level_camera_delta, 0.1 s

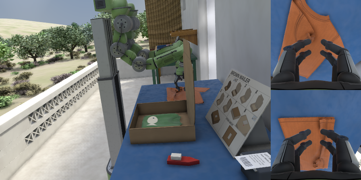R 266 440 1517, -13 99 2, -98 -13 11, 25, tips 19 -20 147, 18 20 146, -18 20 147, -18 -20 147. L 326 440 1806, 0 100 0, 94 0 35, 25, tips 19 21 146, 18 -21 147, -18 -21 146, -18 21 146. Base. Camera 544, -3 26 96, 99 12 0

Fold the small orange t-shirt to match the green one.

R506488500499500496499t500500501i500501501m500500500r500499500 L507488499500516500501t500500500i500500500m500500500r500500500
